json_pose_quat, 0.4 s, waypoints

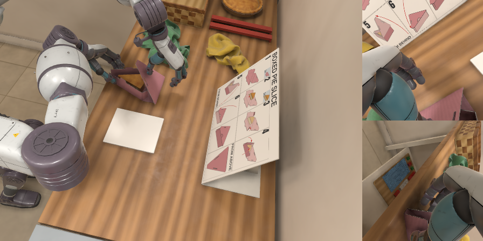R 586 129 34, 64 -23 -74, 17 97 -16, 47, tips 22 28 153, 30 103 154, 6 87 154. L 766 89 86, -25 7 -97, -94 22 26, 73, tips 21 -12 153, 30 -105 154, 6 -105 154. Camera 756 -633 857, 9 56 -82, 99 0 10
{"right": {"position": [0.586, 0.129, 0.034], "rotation": [0.348, 0.055, 0.930, -0.104], "gripper": 0.047, "thumb": [0.022, 0.028, 0.153], "index": [0.030, 0.103, 0.154], "middle": [0.006, 0.087, 0.154]}, "left": {"position": [0.766, 0.089, 0.086], "rotation": [0.077, 0.616, -0.777, -0.106], "gripper": 0.073, "thumb": [0.021, -0.012, 0.153], "index": [0.030, -0.105, 0.154], "middle": [0.006, -0.105, 0.154]}}

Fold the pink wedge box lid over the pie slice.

{"right": {"position": [0.585, 0.129, 0.034], "rotation": [0.349, 0.056, 0.930, -0.101], "gripper": 0.045, "index": [0.030, 0.102, 0.154]}, "left": {"position": [0.756, 0.094, 0.066], "rotation": [0.163, 0.598, -0.755, -0.213], "gripper": 0.074, "thumb": [0.021, -0.011, 0.153]}}
